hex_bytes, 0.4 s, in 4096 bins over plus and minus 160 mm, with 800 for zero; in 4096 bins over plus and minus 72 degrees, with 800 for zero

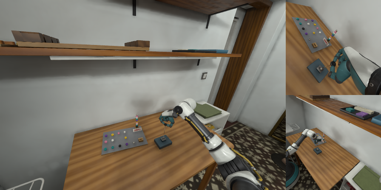R 168 461 544, 0 100 0, -72 0 70, 8, tips 18 31 106, 18 62 107, 7 45 63, -10 42 56, -22 42 51. Base. Camera 628, 1 40 92, 100 -3 0

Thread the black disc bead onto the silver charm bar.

8027F584C800816800FFF7ED7FF809800800800800800800800800800800800800800800800
